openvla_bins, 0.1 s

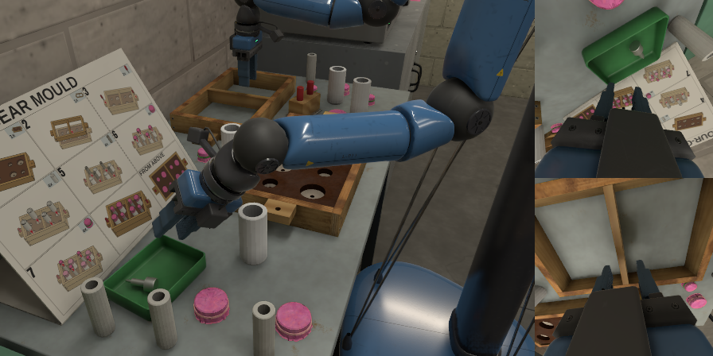R -54 -275 1241, -2 83 56, 33 -52 79, 44. L -154 80 724, -65 56 52, -70 -16 -70, 34. Base. Camera 555, 0 -83 -55

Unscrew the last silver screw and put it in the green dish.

120 131 132 127 130 128 120 134 122 135 102 152 145 93 128 128 128
